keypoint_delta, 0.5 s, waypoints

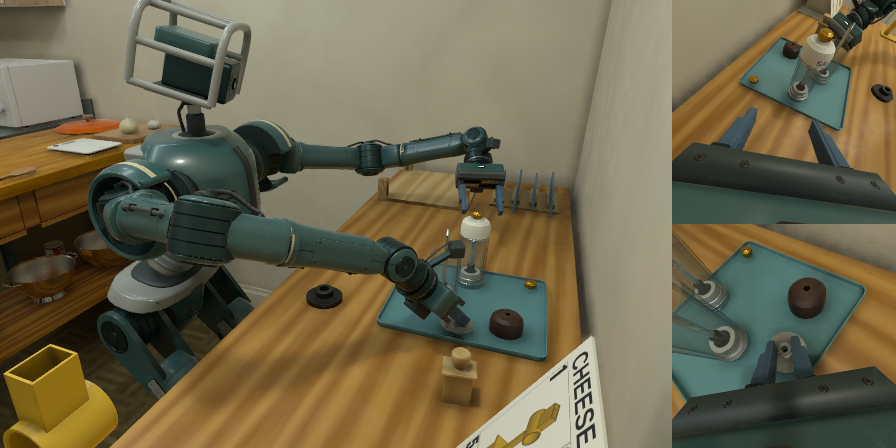R 221 496 747, 63 71 31, 44 0 -90, 20. L 346 408 1064, -9 58 -81, -99 -1 10, 73. Base. Camera 528, 0 39 92, 100 0 0

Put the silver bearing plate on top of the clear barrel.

R500491501509500482491500518 L500500500 B500500500
